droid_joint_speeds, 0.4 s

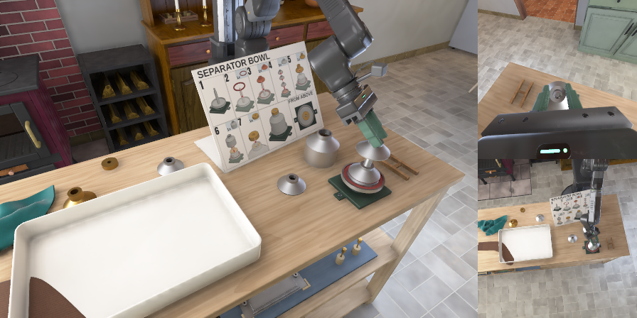R joints 9 50 67 50 32 110, 770 -60 172, 66 31 -69, 42 -91 0, 31. Torso joints 536. Base. Camera 1106 -614 574, -68 36 -64, 47 88 0

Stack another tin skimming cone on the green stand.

[0.02, 0.15, 0.00, 0.22, -0.08, -0.26, 0.80, 0.000, 0.000, 0.000, 0.000]
